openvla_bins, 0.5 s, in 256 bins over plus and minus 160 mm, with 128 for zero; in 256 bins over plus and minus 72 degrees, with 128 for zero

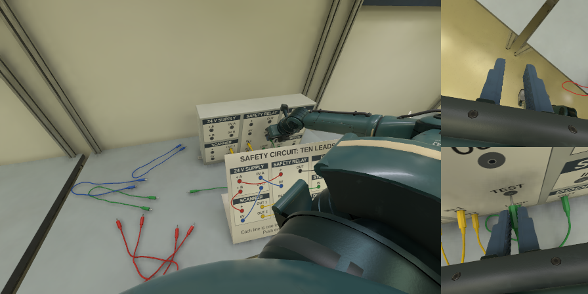R 232 -43 742, -15 25 95, 97 -17 20, 10. L -509 252 38, -31 46 83, 75 -42 51, 25. Base. Head -41 40. Camera 585, 0 -77 -64

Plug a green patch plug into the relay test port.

126 121 135 128 128 128 0 128 128 128 128 128 128 57 128 128 128 128 128
